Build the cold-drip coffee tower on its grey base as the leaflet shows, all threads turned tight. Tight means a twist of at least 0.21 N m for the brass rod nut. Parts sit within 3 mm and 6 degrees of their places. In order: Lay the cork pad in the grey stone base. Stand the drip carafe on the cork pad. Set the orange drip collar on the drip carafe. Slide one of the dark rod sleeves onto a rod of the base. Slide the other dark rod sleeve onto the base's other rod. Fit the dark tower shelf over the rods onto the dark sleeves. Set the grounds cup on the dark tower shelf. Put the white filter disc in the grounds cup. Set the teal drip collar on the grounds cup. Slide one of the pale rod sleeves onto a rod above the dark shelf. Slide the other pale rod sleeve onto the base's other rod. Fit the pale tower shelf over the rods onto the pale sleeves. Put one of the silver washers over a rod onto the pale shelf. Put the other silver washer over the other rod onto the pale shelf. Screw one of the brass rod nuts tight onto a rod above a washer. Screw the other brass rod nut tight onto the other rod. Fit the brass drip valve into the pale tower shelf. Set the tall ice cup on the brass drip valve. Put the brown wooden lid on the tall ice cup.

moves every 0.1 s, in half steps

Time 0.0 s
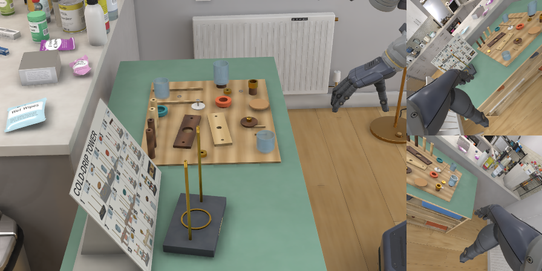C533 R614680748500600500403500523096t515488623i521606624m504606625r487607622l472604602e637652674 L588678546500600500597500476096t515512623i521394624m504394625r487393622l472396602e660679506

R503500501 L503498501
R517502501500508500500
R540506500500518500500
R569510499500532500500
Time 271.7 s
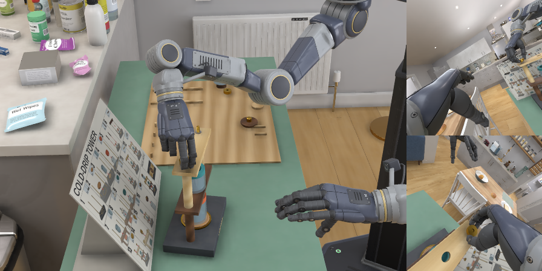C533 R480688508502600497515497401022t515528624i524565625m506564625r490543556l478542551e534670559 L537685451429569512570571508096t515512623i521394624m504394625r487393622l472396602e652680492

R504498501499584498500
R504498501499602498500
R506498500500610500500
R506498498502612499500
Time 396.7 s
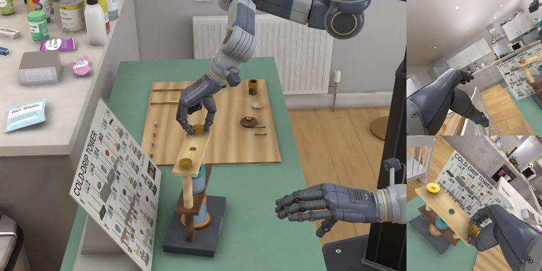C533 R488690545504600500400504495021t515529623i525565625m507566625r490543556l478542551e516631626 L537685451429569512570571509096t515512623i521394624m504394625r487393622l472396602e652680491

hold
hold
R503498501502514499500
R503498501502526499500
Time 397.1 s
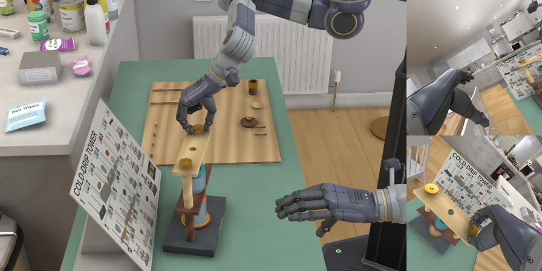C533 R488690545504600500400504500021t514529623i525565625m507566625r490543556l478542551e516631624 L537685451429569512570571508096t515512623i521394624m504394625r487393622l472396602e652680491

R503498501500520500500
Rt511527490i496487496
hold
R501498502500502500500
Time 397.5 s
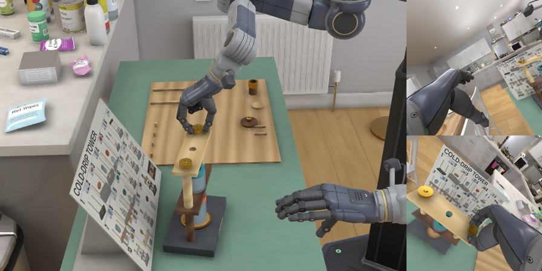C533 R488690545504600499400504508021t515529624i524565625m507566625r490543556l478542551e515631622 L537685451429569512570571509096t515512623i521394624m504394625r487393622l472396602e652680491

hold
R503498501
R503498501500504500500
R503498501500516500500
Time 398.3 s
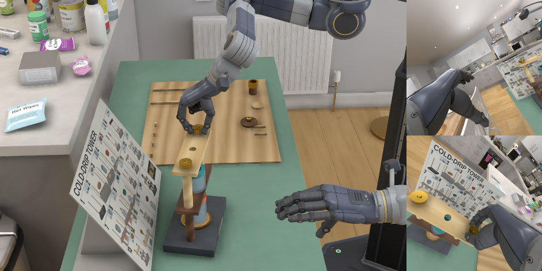C533 R487690544504600499402504520019t522530624i523564625m506566625r490543556l478542551e515631619 L537685450429569512570571509096t515512623i521394624m504394625r487393622l472396602e652680491

hold
Rt498525490
hold
Rt498519493i499492497m499490496
Rt500507498i500497499m500496499
Rt501499500i500501500m500501500
Rt501498500i500502500m501502500
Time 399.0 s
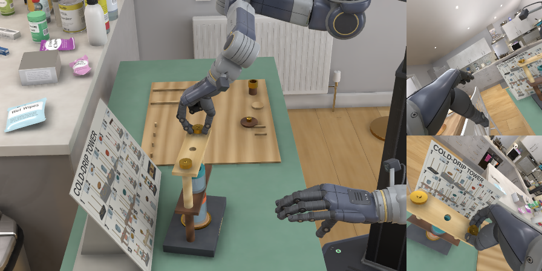C533 R487690544504600499402504520022t522529624i524565625m506567625r490543556l478542551e515631619 L537685451429569512570571509096t515512623i521394624m504394625r487393622l472396602e652680491

Rt500497500i499503500m500503500
Rt499497500i499503500m500504500
Rt496493500i500507500m500505500r500500503l501498503
Rt494493500r500499504l500499503
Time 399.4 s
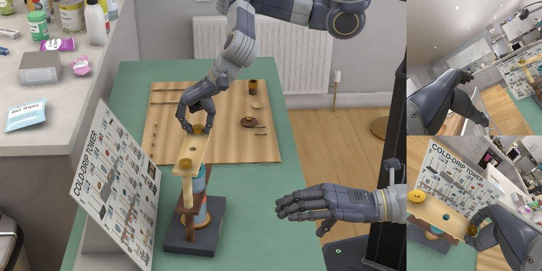C533 R487690545504600499402504521031t521525624i523570625m506571625r490543557l478542552e515631619 L537685451429569512570571508096t515512623i521394624m504394625r487393622l472396602e652680491

Rt495496500i501503500r500498507l500499504
Ri500500501r500499504l500499502
R503496501t498500501m500501501r500501503l501498504
R503484501r500500502l501499504
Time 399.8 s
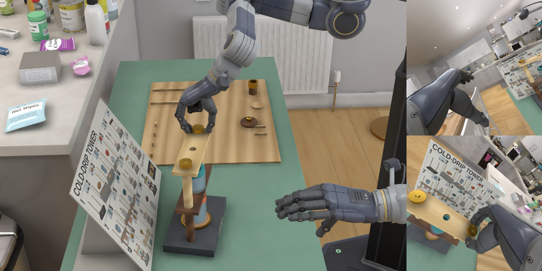C533 R487690545504600499402504521038t516520624i523573625m506573625r490541563l478540556e515631619 L537685451429569512570571508096t515512623i521394624m504394625r487393622l472396602e652680491

R503470501t499500500r500500502l501499503
R504460501l500500502
R504454501r500499501
R503458501r500499501e499502496
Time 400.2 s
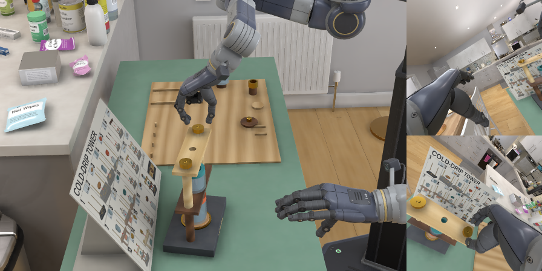C533 R488682545504600499402504521038t515520624i523573626m506574626r490541565l479539559e515628619 L537685451429569512570571508096t515512623i521394624m504394625r487393622l472396602e652680491

R503466501r500499501
R503482501
hold
hold
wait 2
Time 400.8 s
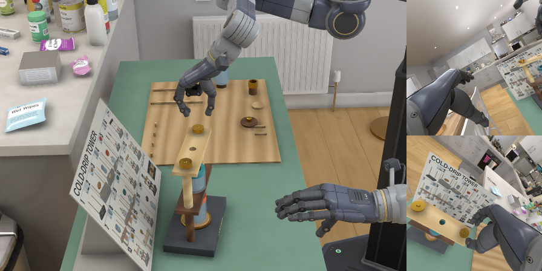C533 R487678545504600499402504521038t515520624i523573626m506574626r490540566l479539560e515628619 L537685451429569512570571509096t515512623i521394624m504394625r487393622l472396602e652680491

Re495520491
Re490554488
R503498501e490572480
Re492574480
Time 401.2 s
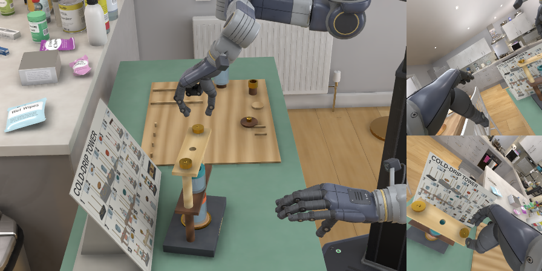C533 R487677545504600499402504521038t515520624i523573626m506574626r490540566l479539560e514638618 L537685451429569512570571509096t515512623i521394624m504394625r487393622l472396602e652680491

Re497576476
Re500572473
Re504570467
Re505556469
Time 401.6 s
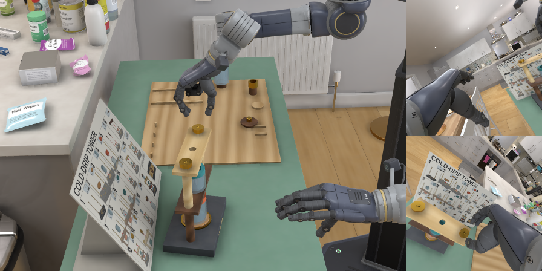C533 R487677545504600499402504520038t515520624i523573626m506574626r490540566l479539560e514654613 L537685451429569512570571509096t515512623i521394624m504394625r487393622l472396602e652680491

hold
hold
hold
hold
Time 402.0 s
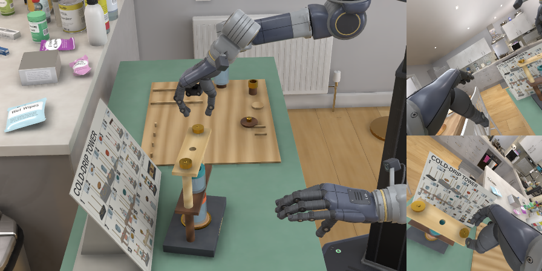C533 R487677545504600499402504521038t515520624i523573626m506574626r490540566l479539560e514657612 L537685451429569512570571508096t515512623i521394624m504394625r487393622l472396602e652680491

R505504524500504500500t500497500i500503500m500503500
R509512548501506502500t500495500i500505500m500505500e507504542
R510520572501508502500e511488574
R512524593500510500500e518470599
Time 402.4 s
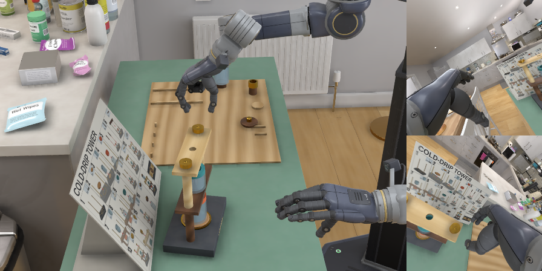C533 R489681557503600499403503526047t515516624i523578626m506578626r490540566l479539560e516657621 L537685451429569513570571509096t515512623i521394624m504394625r487393622l472396602e652680491

R514526600500512500500e528464604
R514526600500512500500e538458601
R514528600500512500500e547454598
R514528600500512500500e556476593
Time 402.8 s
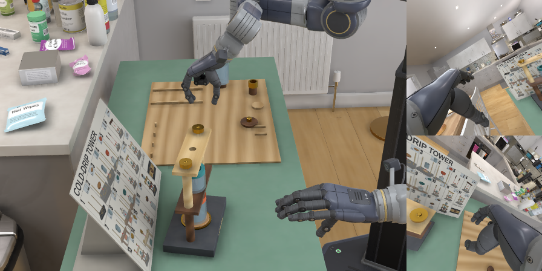C533 R491688579502600499406503534048t515516624i523578626m506579626r490540566l479539560e524648645 L537685451429569512570571509096t515512623i521394624m504394625r487393622l472396602e652680492

R514526600500510500500e563504581
R513526596502510499500
R510518572502508499500
R507510544500506500500e535540525
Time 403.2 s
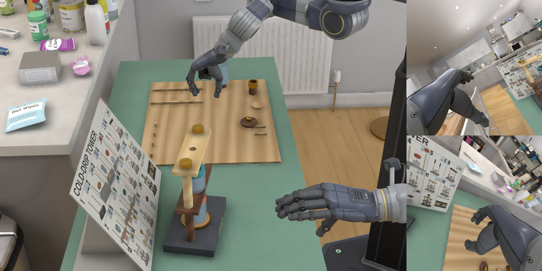C533 R493693597502600499409503540048t515516624i523578626m506579626r490540566l479539560e538651661 L538685451429569512570571508096t515512623i521394624m504394625r487393622l472396602e652681491

R507508529e525568505
R504506526501502502500e526616482
R506508532501504502500e531648459
R509510535502506499500e534626456
